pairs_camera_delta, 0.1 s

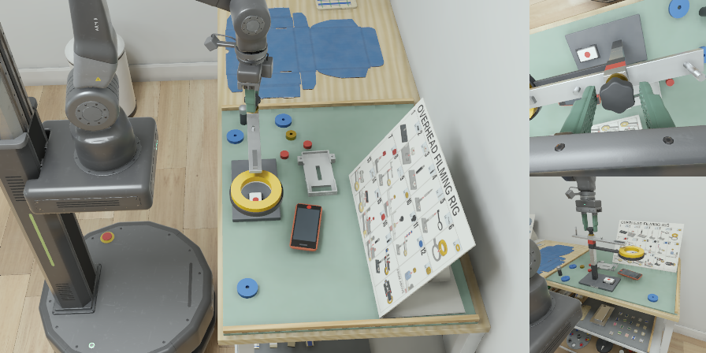R -28 -176 1466, 1 66 75, 12 -74 66, 46. Base. Camera 1285, -1 -66 -75

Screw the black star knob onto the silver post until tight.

position x=+0 y=+1 z=+0 rotation rx=-0.2 ry=-18.2 rz=-20.6 | base forward=+0 left=+0 turn_left=+0.0
